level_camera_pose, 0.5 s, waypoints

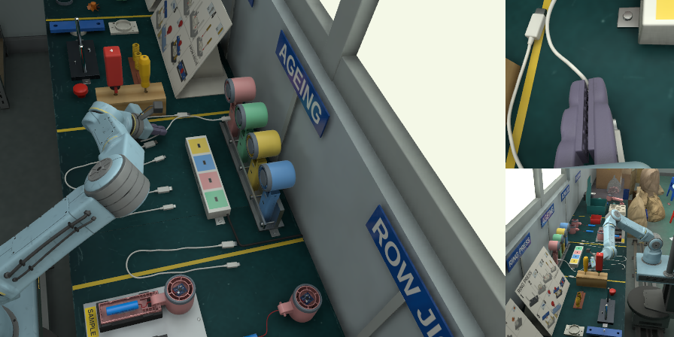R -99 998 919, 70 56 45, 54 1 -84, 1. Base. Camera 1033, 13 77 63, 99 -16 0
R475750480570556545554501416001 B500500500

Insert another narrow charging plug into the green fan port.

R475755480570555546554501416000
